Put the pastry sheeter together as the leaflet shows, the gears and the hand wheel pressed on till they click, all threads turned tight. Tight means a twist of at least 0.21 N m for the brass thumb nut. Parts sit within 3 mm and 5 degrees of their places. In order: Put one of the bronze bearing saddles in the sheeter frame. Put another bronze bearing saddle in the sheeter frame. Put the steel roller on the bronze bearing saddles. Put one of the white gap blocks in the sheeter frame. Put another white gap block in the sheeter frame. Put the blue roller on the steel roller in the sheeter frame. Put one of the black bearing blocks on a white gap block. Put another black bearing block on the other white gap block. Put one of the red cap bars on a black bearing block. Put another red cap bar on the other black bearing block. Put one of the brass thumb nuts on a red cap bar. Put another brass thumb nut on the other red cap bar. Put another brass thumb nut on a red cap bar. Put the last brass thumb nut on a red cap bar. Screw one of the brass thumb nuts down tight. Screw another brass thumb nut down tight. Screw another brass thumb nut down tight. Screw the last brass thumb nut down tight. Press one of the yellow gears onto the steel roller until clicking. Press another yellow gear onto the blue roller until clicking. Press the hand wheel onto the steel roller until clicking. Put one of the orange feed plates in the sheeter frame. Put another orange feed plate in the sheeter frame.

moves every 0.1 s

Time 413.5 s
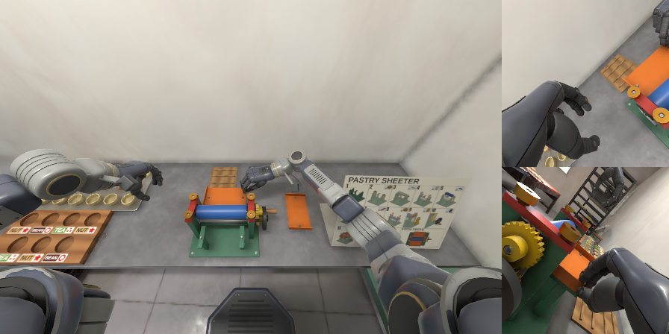C548 R495646348452588495413452486000t517544623i523556625m507553625r490543556l478542550e577611290 L423607323500600500481500402040t515481625i524425626m506425625r490460566l479461560e371551233 E500548

R501501499
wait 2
R501501499t502535479i495476487m497476483
Rt500513494i498491496m499491495
Rt500499500i500501500m500501500
R501501499500500500500t500498500i499502500m500502500
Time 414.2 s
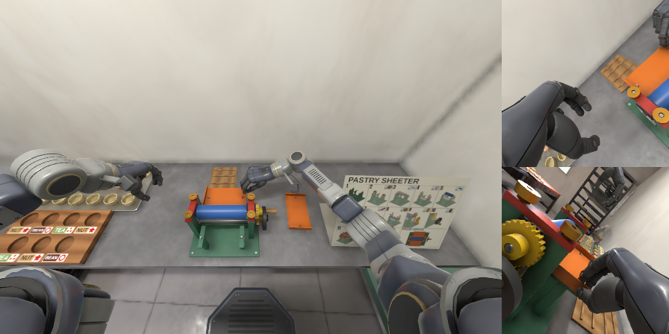C548 R495646348452588495414452486000t517543623i523557625m507554626r490543556l478542550e577611290 L423608323500600500481500402040t515481625i524425626m506425625r490460566l479461560e371551233 E500548

Rt500497500i500503500m500502500
Rt500496499i500503499m500503499
Rt499485501i500512500m500512499r500498504l501498502
Rt498485501i500511500l500498505
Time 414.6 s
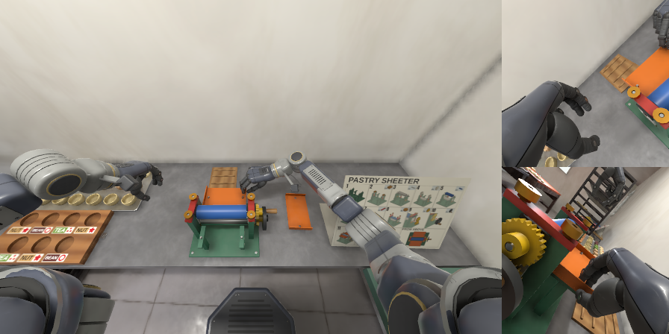C548 R495646348452588495413452486009t517537623i523563625m507559625r490543556l478541551e577611290 L423608323500600500481500402040t515481625i524425626m506425625r490460566l479461560e371551233 E500548

Rt498489502i500506501m500507500r500498507l500499504
Rt499497501i500498500r500500504l500499506
Ri500496500r500500502
Rr500500502l501499504
